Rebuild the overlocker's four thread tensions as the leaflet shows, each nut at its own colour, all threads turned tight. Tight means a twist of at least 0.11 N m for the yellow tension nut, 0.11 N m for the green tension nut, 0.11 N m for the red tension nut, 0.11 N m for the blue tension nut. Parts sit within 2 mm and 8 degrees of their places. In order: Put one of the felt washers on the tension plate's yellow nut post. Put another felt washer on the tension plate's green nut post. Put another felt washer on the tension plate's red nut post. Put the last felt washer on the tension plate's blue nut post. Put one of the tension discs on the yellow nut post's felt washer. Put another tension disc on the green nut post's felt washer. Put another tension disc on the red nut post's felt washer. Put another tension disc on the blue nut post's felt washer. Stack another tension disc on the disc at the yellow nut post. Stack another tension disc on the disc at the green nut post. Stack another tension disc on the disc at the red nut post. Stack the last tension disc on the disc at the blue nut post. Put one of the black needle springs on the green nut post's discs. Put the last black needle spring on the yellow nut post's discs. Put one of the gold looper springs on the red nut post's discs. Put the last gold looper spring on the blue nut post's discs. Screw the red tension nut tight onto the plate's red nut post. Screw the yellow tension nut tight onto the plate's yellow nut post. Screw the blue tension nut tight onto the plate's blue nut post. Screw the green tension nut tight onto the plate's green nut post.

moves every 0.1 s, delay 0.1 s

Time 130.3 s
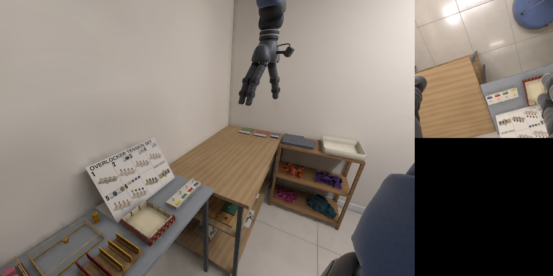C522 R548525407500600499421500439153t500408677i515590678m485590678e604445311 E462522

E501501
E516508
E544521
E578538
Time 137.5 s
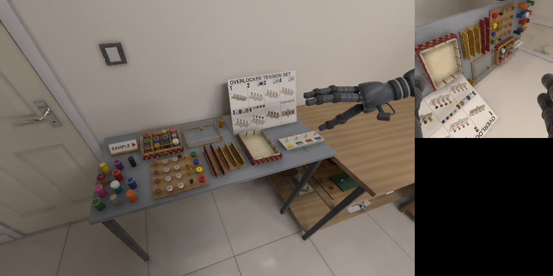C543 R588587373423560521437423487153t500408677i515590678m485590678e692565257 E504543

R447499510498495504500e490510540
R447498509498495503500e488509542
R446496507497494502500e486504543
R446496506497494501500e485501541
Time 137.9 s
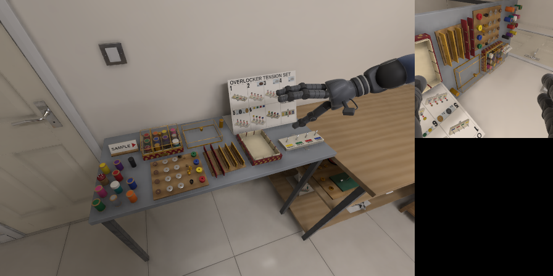C543 R566587377419557513442420486153t500408677i515590678m485590678e687569276 E504543

R446495504498494501500e484500541
R446495501498494500500e483496540
R446495499497495499500e481494541
R447494497497495499500e480492541
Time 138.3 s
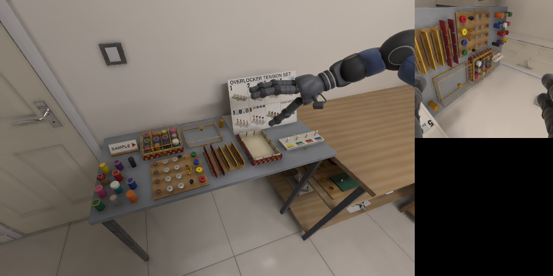C543 R544585378418557503443419484153t500408677i515590678m485590678e679567294 E504543

R447494496498494498500e478489540
R449495494498494497500e477486538
R450495493498494497500e476483538
R451496491498495497500e476483534
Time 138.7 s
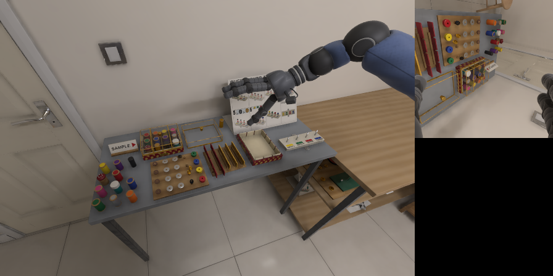C543 R522584376420560494442420483153t500408677i515590678m485590678e669561312 E504543

R453498489498495496500e475481533
R455498487499495495500e475477532
R457499487499495494500e473475531
R459499486499496494500e472474528
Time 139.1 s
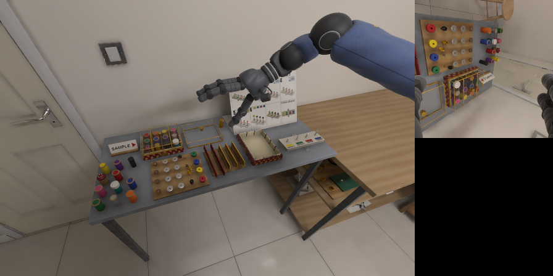C543 R504584371425564486438424480153t500408677i515590678m485590678e657551326 E504543

R461501486499496494500e472477527
R463501486500496494500e473473524
R465505484500496493500e471474523
R468504484500497493500e469472520
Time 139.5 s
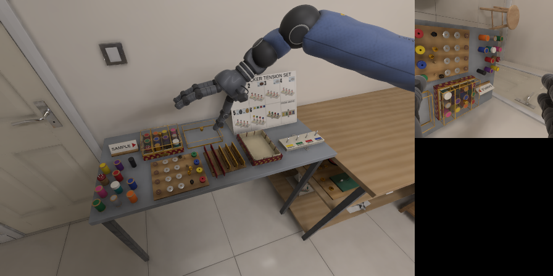C543 R488585366432571481433429477153t500408677i515590678m485590678e644540337 E504543

R470505484500497492500e470471519
R473506485500497492500e470470517
R475507485501497492500e469471515
R477507486501498492500e471469512
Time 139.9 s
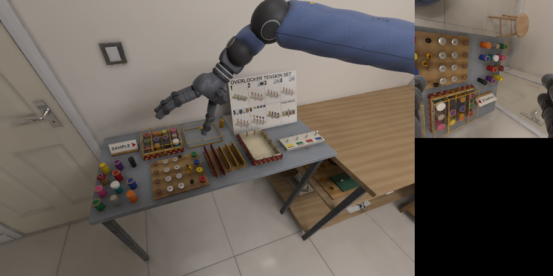C543 R477588360441578478427437474153t500408677i515590678m485590678e631527345 E504543

R479508486501499492500e470470510
R481508487502499492500e471471509
R484509488502499492500e471472507
R486510489502499492500e470473506
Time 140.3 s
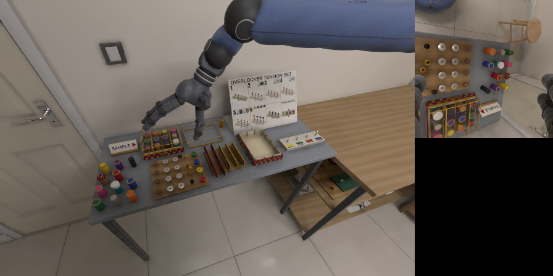C543 R470592355451585479420447471153t500408677i515590678m485590678e618514349 E504543

R488510490502499492500e471473504
R489509490502499492500e471473503
R491510491502500492500e472474502
R492510492503500492500e473475501
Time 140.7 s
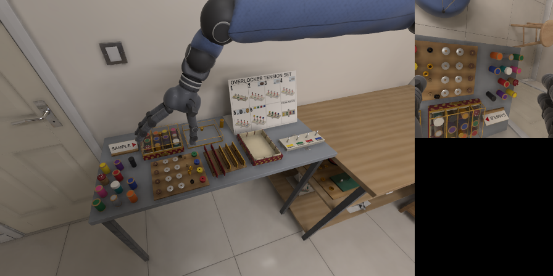C543 R466597351461590480415457469153t500408677i515590678m485590678e605502350 E504543

R494509494503500493500e474476499
R495509495503500493500e474477498
R497509496503501493500e475478497
R498509496503501493500e475480497
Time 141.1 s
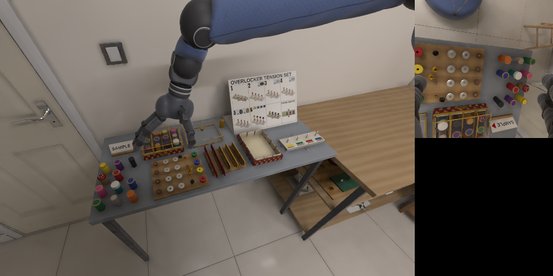C543 R464602349471594484411467468153t500408677i515590678m485590678e594492349 E504543

R498508496503501493500e476480497
R499508497503501493500e477481496
R500507498503501494500e478483496
R501507499503501494500e479484495
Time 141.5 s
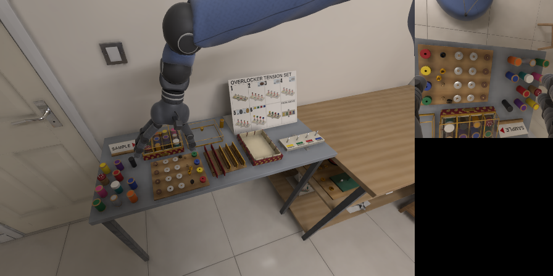C543 R464606348480597488408477468153t500408677i515590678m485590678e584484348 E504543

R501506499503501494500e480484495
R501506499502501495500e481486495
R502504500502501495500e483487495
R502504500503501495500e483488495
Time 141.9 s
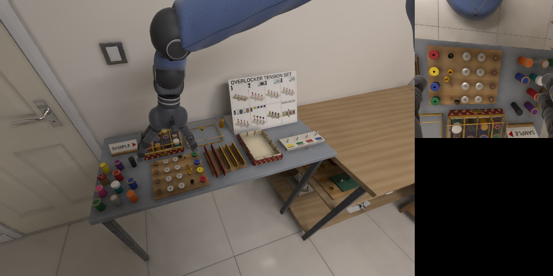C543 R466609348487599492406485469153t500408677i515590678m485590678e576477345 E504543

R502504500503501496500e484490495
R502504500502501496500e486490495
R502503500502500496500e486492496
R502502501502500496500
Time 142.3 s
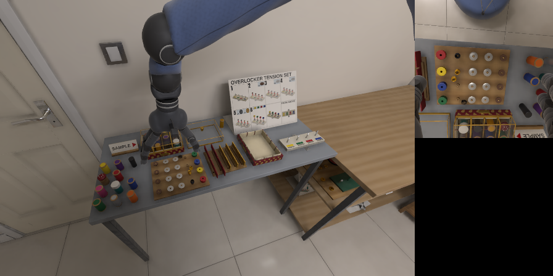C543 R467610349493600495405492470153t500408677i515590678m485590678e569472343 E504543

R502502501502501497500e489493497
R502502500502501498500
R501501500502501498500
R501501500502501498500e492496497
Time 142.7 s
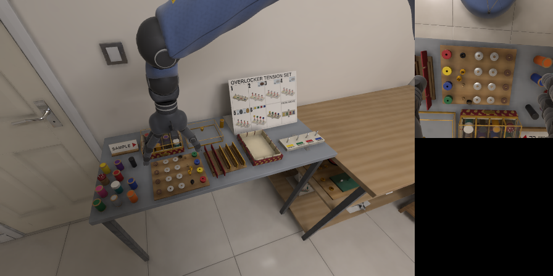C543 R469612350497600498405497470153t500408677i515590678m485590678e566470342 E504543

R501501500501500498500e492495496
R501500499501500498500
R500500500
hold
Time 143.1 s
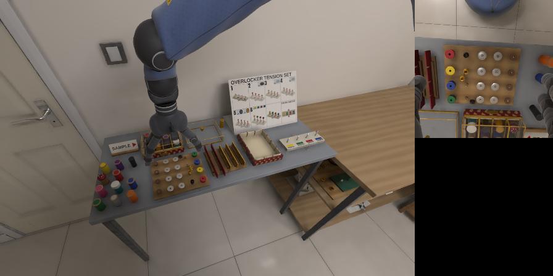C543 R470612350500600500404500471153t500408677i515590678m485590678e563468340 E504543

hold
hold
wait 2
R498498498
hold
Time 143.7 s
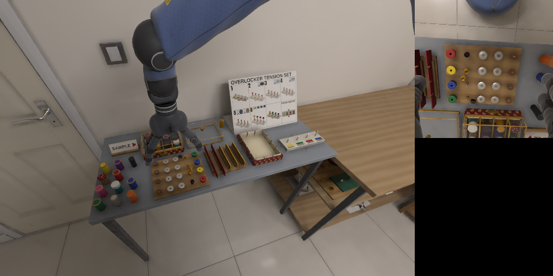C543 R470612350500600500404500471153t500408677i515590678m485590678e563468340 E504543

R499498498
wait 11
Rt500502500i500497500m500497500
Rt500496497i500496500m500496500
Rt500513505i500479506m500479506
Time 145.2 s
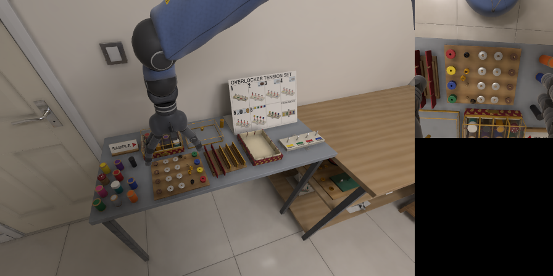C543 R470612350500600500404500471153t500409677i515588678m485588678e563468340 E504543

Rt500526508i500479505m500479505
Ri500479505m500479505
Rt500521505i500479503m500479503
Rt500514502i500479502m500479502
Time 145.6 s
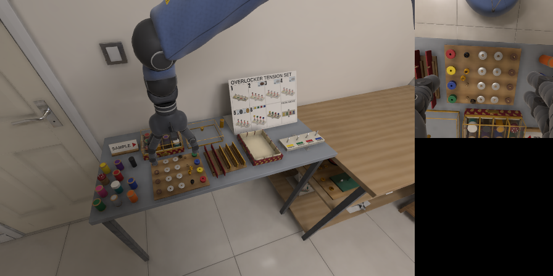C543 R470612350500600500404500471112t500432684i515566684m485566684e563468340 E504543

Rt500511501i500479501m500479501
Rt500509500i500484499m500484499
Rt500508499i500489498m500489498
Rt500509499i500492498m500492498
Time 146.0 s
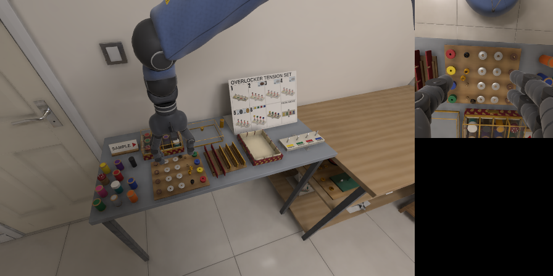C543 R470612350500600500404500471075t500445685i515542685m485542685e563468340 E504543

Rt500510498i500492498m500492498
R498500499t500493494i500503490m500503490
R495505497t500491493i500498477m500498477
R492511495t500496494
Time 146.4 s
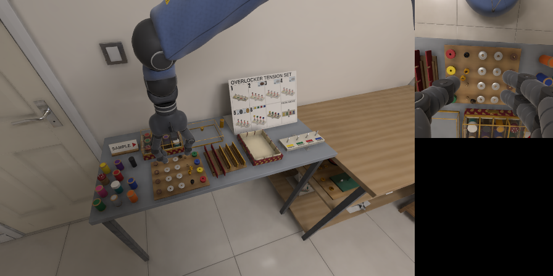C543 R469612350500600500404500471064t500450681i515536678m485536678e562468341 E504543

R490516494500497500500t500504497i500496487m500496487
R488518493500493500500t500509494i500492496m500492496e483510508
R487519492500490500500t500511489i500490499m500490499e481509507
R487519492500488500500t500512484i500494499m500494499
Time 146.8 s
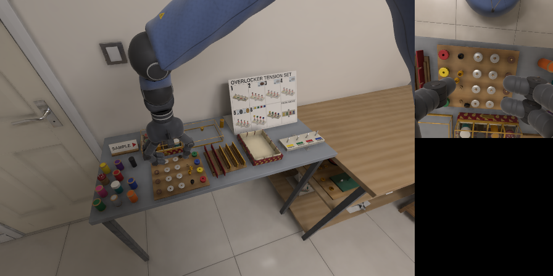C543 R465620348500600500406500465054t500453674i515529661m485529661e555472344 E504543

R488519492500487500500t500513487i500495500m500495500
R488519493501487500500t500510492i500497500m500497500
R488519493501487500500t500508497
R488520492500487500500t500506499
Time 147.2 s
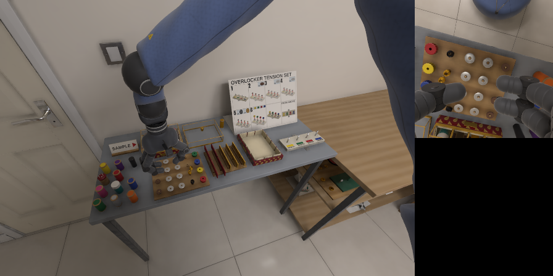C543 R461628345500600500415500448033t500468659i515523660m485523660e547477346 E504543

R488519492500487500500t500505500e482511505
R488519493500487500500e481510504
R488519493501487500500t500504499i500497499m500497499e481511505
R489520493500487501500t500501500i500499500m500499500e482513505
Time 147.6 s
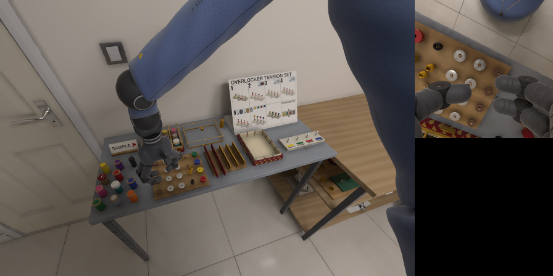C543 R456636342501600500426500433026t500474659i515522660m485522660e539481348 E504543

R489521493500487501500t500503499i500497499m500497499e483513505
R490521494500487500500t500501500i500501500m500501500
R491521494501487500500
R492521495501488500500
